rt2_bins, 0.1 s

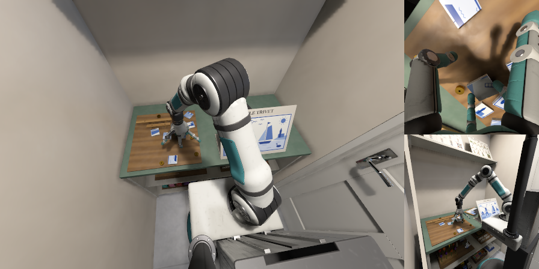R 479 247 55, -12 1 -99, 99 -5 -12, 95, tips 0 -55 147, 111 -36 131, 33 45 146, -33 45 146, -113 -37 129. Base. Head -8 56. Camera 13 179 778, 55 -8 -83, -13 -99 0

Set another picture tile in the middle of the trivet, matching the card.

0 134 115 131 128 128 130 126 128 128 128 128 128 128 128 128 128 128 128 128 128 128 128 128 128 128 128 128
